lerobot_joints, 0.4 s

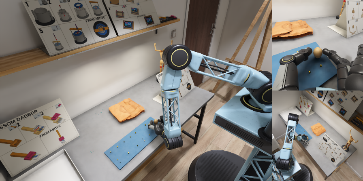R joints -46 64 20 121 79 -87 91, 503 339 41, 85 -37 -36, -41 -91 -3, 33, tips 0 -30 175, 30 125 157, 0 26 178, -30 125 157. Torso joints 517. Base. Camera -63 919 880, 66 -49 -57, -63 -78 -6
{"j1.pos": -45.9, "j2.pos": 63.8, "j3.pos": 20.1, "j4.pos": 120.7, "j5.pos": 79.3, "j6.pos": -87.1, "j7.pos": 91.2, "grip.pos": 22, "thumb_x.pos": 0.0, "thumb_y.pos": -30.1, "thumb_z.pos": 175.4, "index_x.pos": 30.3, "index_y.pos": 124.8, "index_z.pos": 156.6, "middle_x.pos": 0.0, "middle_y.pos": 26.4, "middle_z.pos": 178.0, "ring_x.pos": -30.3, "ring_y.pos": 124.7, "ring_z.pos": 157.0, "t1.pos": 516.9, "forward.pos": 0.0, "left.pos": 0.0, "turn_left.pos": 0.0}

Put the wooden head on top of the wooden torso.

{"j1.pos": -45.9, "j2.pos": 63.8, "j3.pos": 20.1, "j4.pos": 120.7, "j5.pos": 79.4, "j6.pos": -87.1, "j7.pos": 91.2, "grip.pos": 8, "thumb_x.pos": 0.0, "thumb_y.pos": -24.9, "thumb_z.pos": 175.8, "index_x.pos": 30.3, "index_y.pos": 124.8, "index_z.pos": 156.6, "middle_x.pos": 0.0, "middle_y.pos": 20.0, "middle_z.pos": 178.0, "ring_x.pos": -30.3, "ring_y.pos": 124.8, "ring_z.pos": 157.3, "t1.pos": 517.0, "forward.pos": -0.2, "left.pos": 0.0, "turn_left.pos": 0.0}
